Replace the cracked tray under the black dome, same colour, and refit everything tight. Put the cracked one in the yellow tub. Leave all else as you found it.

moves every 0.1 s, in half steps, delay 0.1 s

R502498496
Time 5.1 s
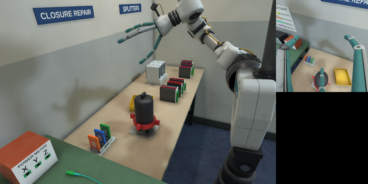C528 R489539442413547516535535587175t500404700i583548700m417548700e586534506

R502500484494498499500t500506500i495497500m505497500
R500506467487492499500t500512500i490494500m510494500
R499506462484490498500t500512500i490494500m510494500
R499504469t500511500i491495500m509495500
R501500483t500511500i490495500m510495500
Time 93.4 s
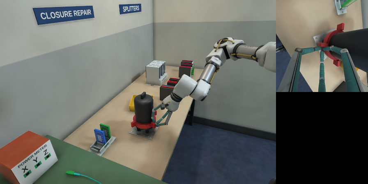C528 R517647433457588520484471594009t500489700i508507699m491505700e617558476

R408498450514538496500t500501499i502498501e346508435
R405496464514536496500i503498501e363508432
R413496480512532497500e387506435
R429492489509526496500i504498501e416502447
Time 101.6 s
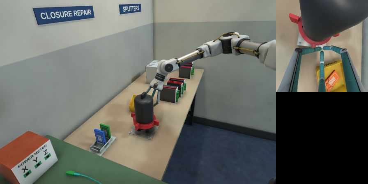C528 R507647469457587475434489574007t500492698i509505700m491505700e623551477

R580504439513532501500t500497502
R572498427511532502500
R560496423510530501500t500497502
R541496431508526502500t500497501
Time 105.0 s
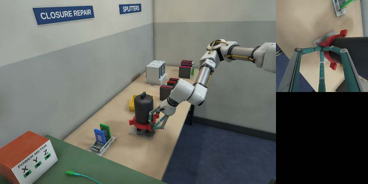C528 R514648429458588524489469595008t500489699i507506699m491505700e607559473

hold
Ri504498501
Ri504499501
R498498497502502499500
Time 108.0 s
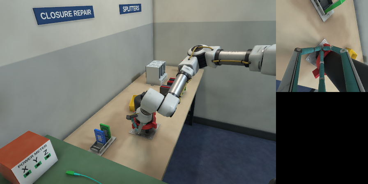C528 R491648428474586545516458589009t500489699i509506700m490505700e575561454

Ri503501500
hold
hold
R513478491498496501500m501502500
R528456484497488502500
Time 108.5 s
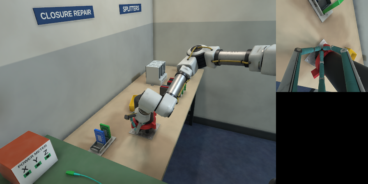C528 R490648429475585546518457589009t500489699i509505699m491504700e574561454

R559444476492478505500
R588446474488468508500i498499500e590470568
R611462488485462507500m499499500
R621478507485458507500
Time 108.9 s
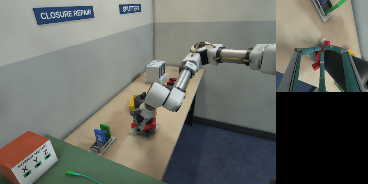C528 R496642426469586540510461591010t500489699i511506700m492506700e581558460

R622490533484456505500
R615494556483456504500
R600496581483456504500e718484561
R583496599483454504500e714478540
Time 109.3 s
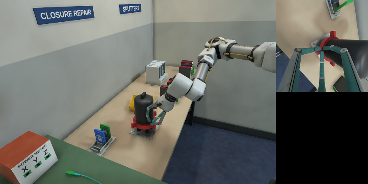C528 R513639429459588525490468594009t500489699i509505700m491505700e607556473

R558498615483454504500e691472522
R531498625485454503500
R503498629484454501500
R477496630484454501500
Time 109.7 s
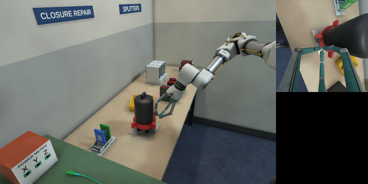C528 R524640445454588506467477592009t500489699i509505700m491505700e637553478

R449494619484456501500
R433492603485458503500
R431492573487466501500
R439492546489472502500
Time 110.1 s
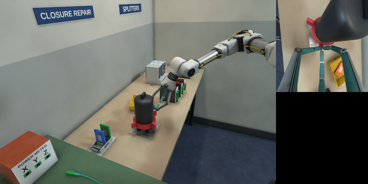C528 R519640463455588487447484583009t500489699i509505700m491505700e639549478

R460494523
R478496510
R491496501500496500500
hold
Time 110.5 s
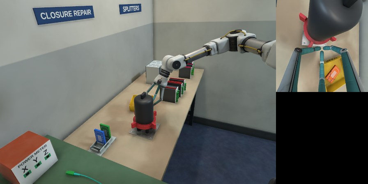C528 R511639469456587478437488577009t500489699i509505700m491505700e631549478

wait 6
R502496496
hold
hold
hold
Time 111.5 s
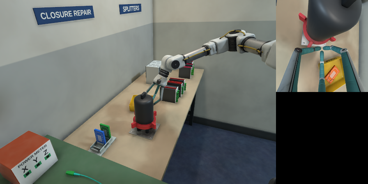C528 R511639469456587478437488576009t500489699i509505700m491505700e630549478

R505518490500502500500e500504500
R511536483503504501500e500506500
R517550479503508501500
R524550475506510501500
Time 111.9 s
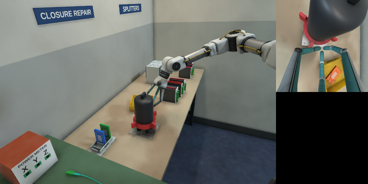C528 R511642468456587478438487577009t500489699i509505700m491505700e631549478

R536536467507516500500
R547520455507520500500
R551508446509524499500t500498501
R547502441508524502500
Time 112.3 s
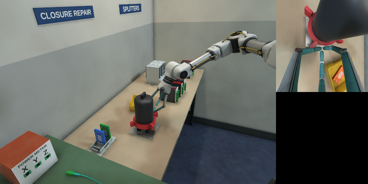C528 R516648464454588485444485582006t500494698i509505700m491505700e634551478

R540502441507522500500t500491503
R532504443506518501500t500485505
R526506448504514500500t500479508
R518506458504512500500t500479507
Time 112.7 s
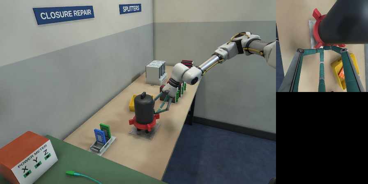C528 R521647457452588494454481587003t500501695i510505700m490505700e640552478

R515508464502508499500t500476508
Rt500472508
Rt500469509
Rt500466509
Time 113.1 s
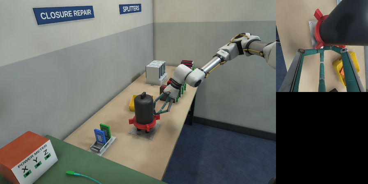C528 R522647456452588498458479588005t500503695i510506700m490506700e641554478

Rt500466509
Rt500466509
R510508475
R510510465502502499500
R512510456502506499500
R514510455
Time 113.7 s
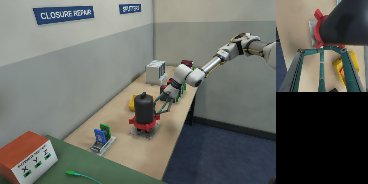C528 R522647456452588498459479589004t500502696i510506700m490505700e641554478

R512510459
hold
hold
hold
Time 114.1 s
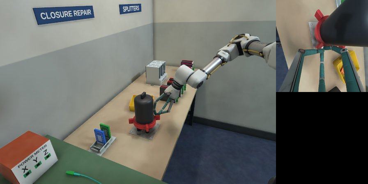C528 R522646454452588501461478590006t500504695i510506700m490506700e640554478

R506504484498494497500e503492501
R504492500496488498500
R505464511493484497500
R509434521493484497500t500467508
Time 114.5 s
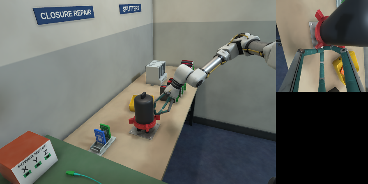C528 R522646455452588499460479589004t500502696i510506700m490505700e640553478

R515400519495484496500
R521372515494484494500
R520362523496486493500t500504499
R518362529495486492500t500512496i504502500m496503500
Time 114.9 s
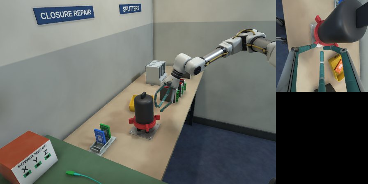C528 R524631458454589492451482585023t500469704i510505700m490505700e645548478

R517360530496488493500t500507496i509505500m491505500
R517358530496486493500t500496497i513508500m487508500e511460495
R512358530496488493500t500488499i515509500m485509500e502458496
R508360531496486491500t500485500i515509500m485509500e491452497
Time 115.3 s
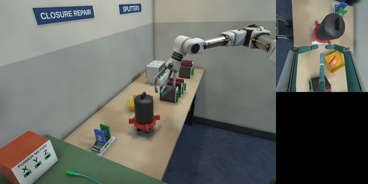C528 R527610463458590487445486582034t500475700i520511700m480511700e649543478

R507370529497488492500t500485500i514508500m486508500
R506386524497490492500
R506414517497492495500i505503500m495503500
R505440511
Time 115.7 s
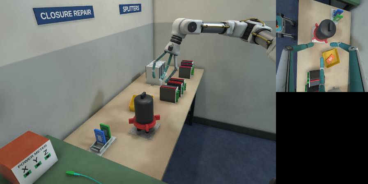C528 R528591467462591483440490579069t500459700i535520700m465520700e647536477

R502466506
R501480502
hold
hold
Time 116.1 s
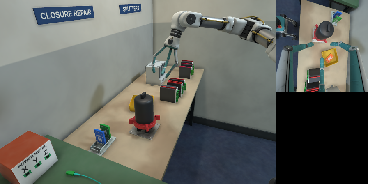C528 R529586469463591481438491578071t500458700i536521700m464521700e646534477

hold
hold
hold
hold
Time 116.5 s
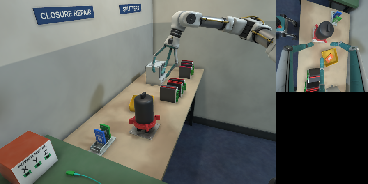C528 R529585469464591482438491578071t500458700i536521700m464521700e646534477

hold
hold
hold
hold
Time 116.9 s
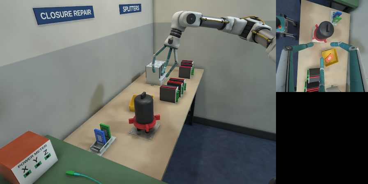C528 R529585469464591482438491578071t500458700i536521700m464521700e646534477

done
